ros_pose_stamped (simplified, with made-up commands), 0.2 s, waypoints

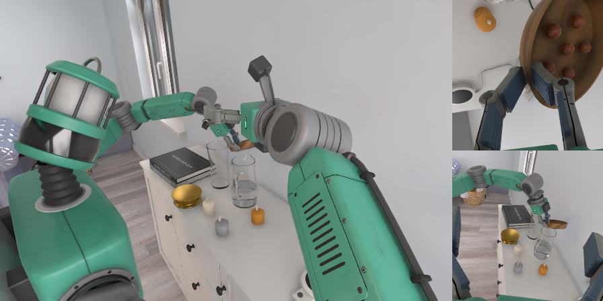R 349 -201 1406, 35 93 -7, 93 -36 -4, 116. L 633 150 1129, 48 -17 -86, 80 49 35, 7. Camera 4 -587 1555, 56 72 -42, 77 -63 -5
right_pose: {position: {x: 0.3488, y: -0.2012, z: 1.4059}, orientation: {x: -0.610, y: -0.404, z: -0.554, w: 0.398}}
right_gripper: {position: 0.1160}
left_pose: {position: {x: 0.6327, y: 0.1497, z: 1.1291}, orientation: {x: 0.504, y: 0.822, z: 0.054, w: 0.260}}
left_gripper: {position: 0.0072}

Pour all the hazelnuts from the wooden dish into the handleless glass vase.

right_pose: {position: {x: 0.3489, y: -0.2008, z: 1.4058}, orientation: {x: -0.610, y: -0.404, z: -0.554, w: 0.397}}
left_pose: {position: {x: 0.6691, y: 0.2248, z: 1.1411}, orientation: {x: 0.380, y: 0.875, z: 0.003, w: 0.299}}
left_gripper: {position: 0.0000}
